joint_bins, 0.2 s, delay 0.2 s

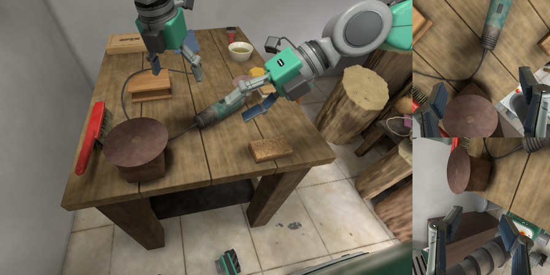R joints 123 66 57 132 -57 -35 53, 389 -176 198, 12 74 -66, -5 -66 -75, 53. L joints 133 -8 48 79 -33 -53 21, 521 -73 219, 13 -17 -98, -59 -81 6, 94. Torso joints 248. Camera 117 -25 467, 62 -18 -77, -28 -96 0

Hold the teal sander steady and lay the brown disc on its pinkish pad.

82 123 151 123 152 156 88 100 114 122 128 119 121 137 110 200 128
